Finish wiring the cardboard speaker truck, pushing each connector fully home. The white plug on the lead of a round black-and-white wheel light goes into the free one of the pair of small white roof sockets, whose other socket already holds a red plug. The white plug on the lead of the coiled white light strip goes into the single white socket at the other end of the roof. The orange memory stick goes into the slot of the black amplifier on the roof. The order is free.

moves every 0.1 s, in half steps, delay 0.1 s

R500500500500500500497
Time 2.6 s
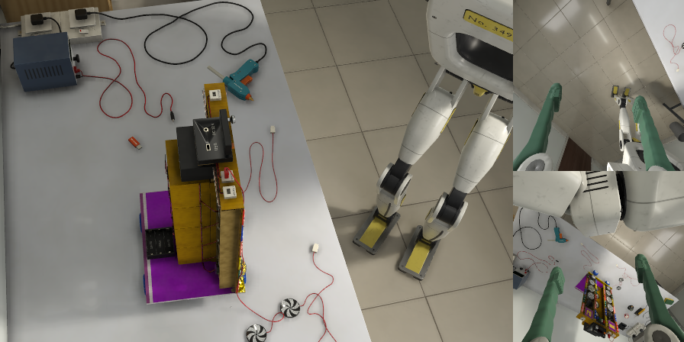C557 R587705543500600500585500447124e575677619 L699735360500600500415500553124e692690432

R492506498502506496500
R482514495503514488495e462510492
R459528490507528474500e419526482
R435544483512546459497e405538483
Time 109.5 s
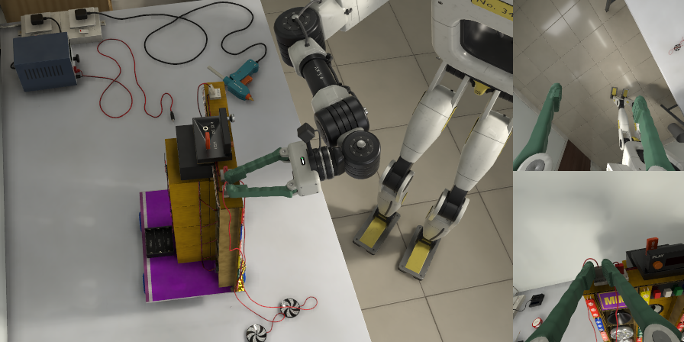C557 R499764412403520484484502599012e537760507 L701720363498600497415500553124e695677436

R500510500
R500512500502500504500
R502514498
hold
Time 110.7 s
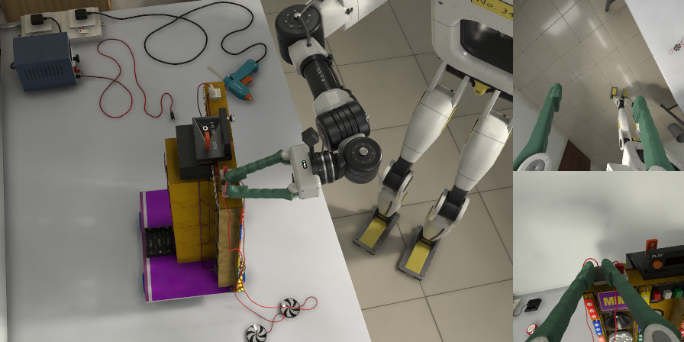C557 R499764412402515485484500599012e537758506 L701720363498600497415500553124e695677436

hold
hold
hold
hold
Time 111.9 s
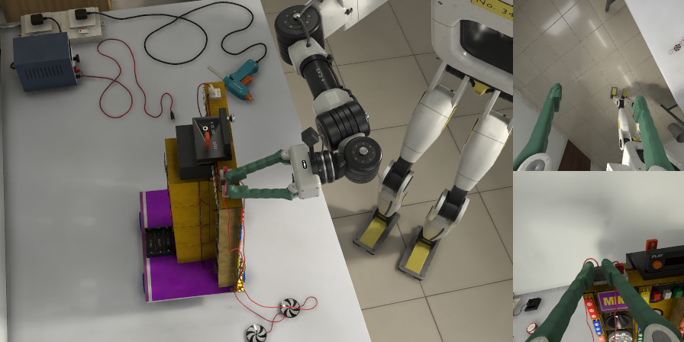C557 R499764412402516485484500599012e537758506 L701720363498600497415500553124e695677436

R500500500500500500510
R498500500500500500508
hold
R500502500
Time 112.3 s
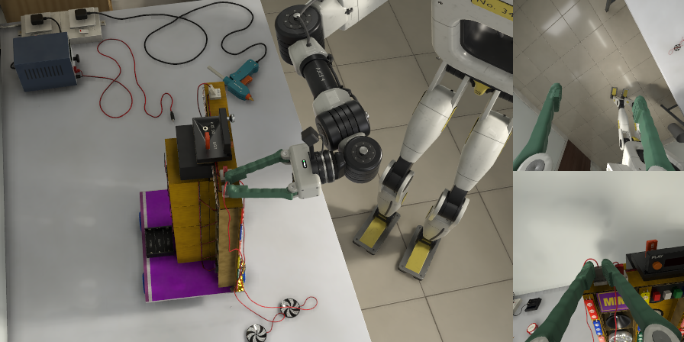C557 R499764412402516485484500599013e537758506 L701720363498600497415500553124e695677436

hold
hold
hold
hold
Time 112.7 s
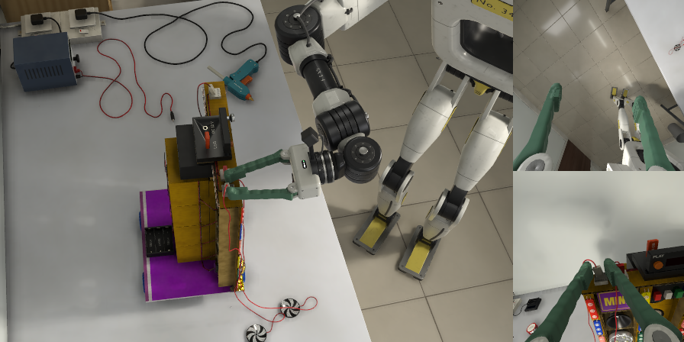C557 R499764412402516485484500599020e537758506 L701720363498600497415500553124e695677436

hold
hold
hold
hold
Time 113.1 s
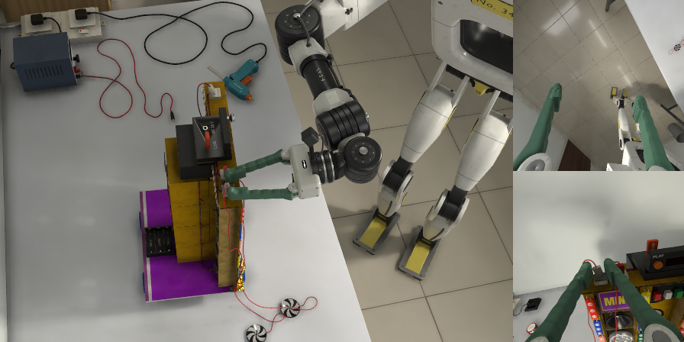C557 R499764412402516485484500599020e537758506 L701720363498600497415500553124e695677436

hold
R500498500500500500479
hold
hold
hold
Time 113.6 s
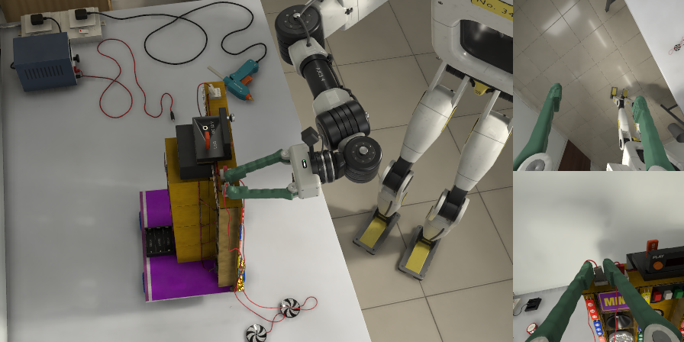C557 R499764412402516485484500599014e537758506 L701720363498600497415500553124e695677436

hold
hold
hold
hold
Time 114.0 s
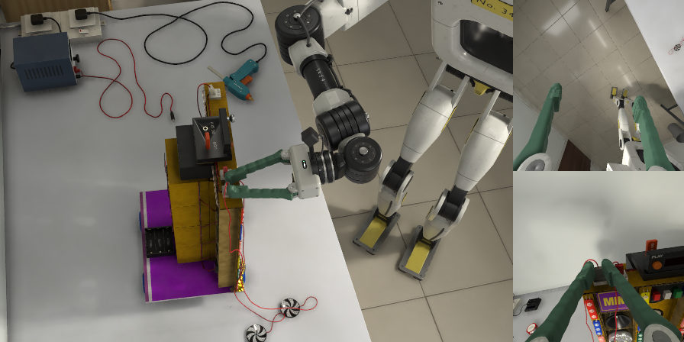C557 R499764412402516485485500599012e537758506 L701720363498600497415500553124e695677436

hold
hold
hold
hold
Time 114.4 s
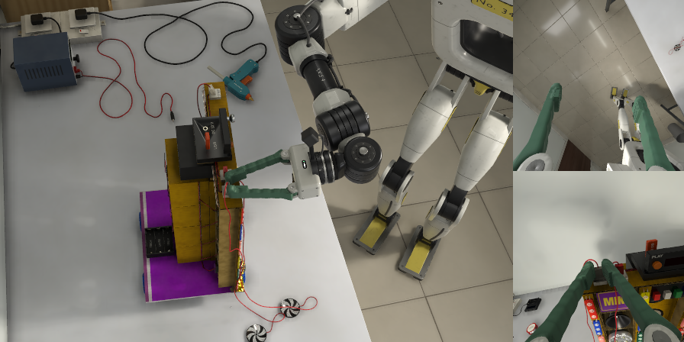C557 R499764412402516485485500599012e537758506 L701720363498600497415500553124e695677436

hold
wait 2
R500498500
R500496500
hold
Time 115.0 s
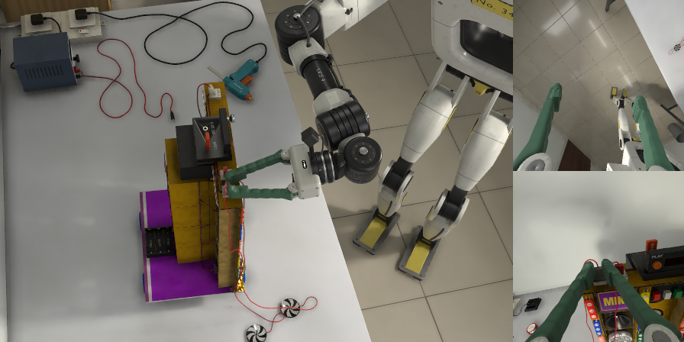C557 R499764412402516485485500599012e537758506 L701720363498600497415500553124e695677436

hold
hold
hold
R500496500500500498500
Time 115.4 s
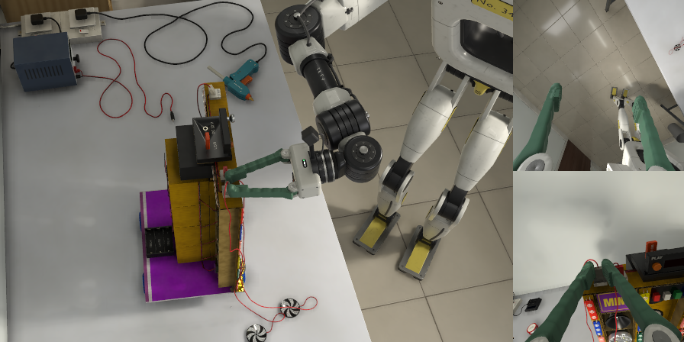C557 R499763412402516485484500599012e537758506 L701720363498600497415500553124e695677436

R500490500500500496500
R500486500500500494500
R500484502498500492500
R502482502497500490500
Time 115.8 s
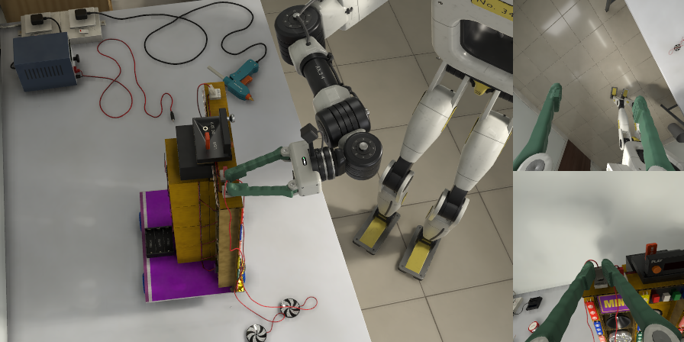C557 R499761412403518485484500599012e537758506 L701720363498600497415500553124e695677436

R502482502497500490500
R502488500498500492500
R502494500498500496500
R502498500498500498500
